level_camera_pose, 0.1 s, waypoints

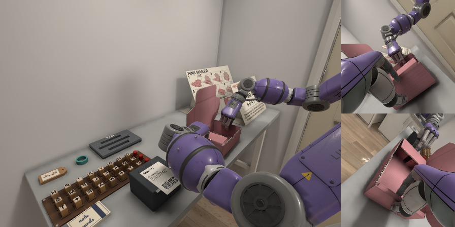R 274 402 766, -12 98 13, -68 1 -73, 1, tips 15 31 125, 18 49 121, 7 45 62, -10 44 55. L 127 376 588, 25 84 48, -56 53 -64, 18, tips 15 -22 124, 15 -68 125, 6 -43 74, -10 -40 66. Base. Camera 449, 0 39 92, 100 -1 0
R569601442488598513432501427001t500500500i500500500m500500500r500500500 L532594397525584548444553436018t500500500i500500500m500500500r500500500 B500500500

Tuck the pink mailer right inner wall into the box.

R567601439487599512432500426000t506544478i504480487 L530596394525584548444553436036i498464497 B499500500
